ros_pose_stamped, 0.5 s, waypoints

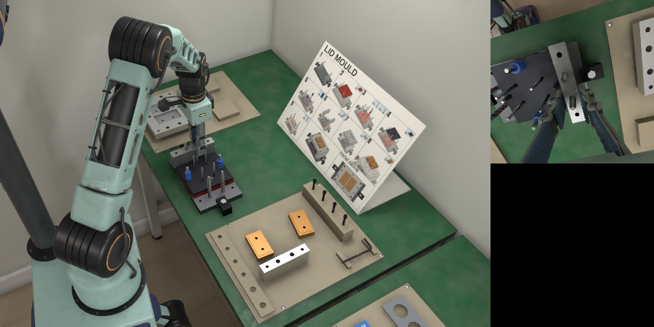R 330 416 67, 1 0 -100, -17 99 0, 23. Base. Camera 115 -566 1059, 23 64 -73, 94 -33 1
pose: {position: {x: 0.3297, y: 0.4161, z: 0.0666}, orientation: {x: -0.086, y: 0.996, z: 0.000, w: 0.005}}
gripper: {position: 0.0233}
base: {forward: 0.0000, left: 0.0000, turn_left: 0.000}

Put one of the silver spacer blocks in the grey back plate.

pose: {position: {x: 0.3286, y: 0.4160, z: 0.0557}, orientation: {x: -0.086, y: 0.996, z: -0.001, w: 0.004}}
gripper: {position: 0.0096}
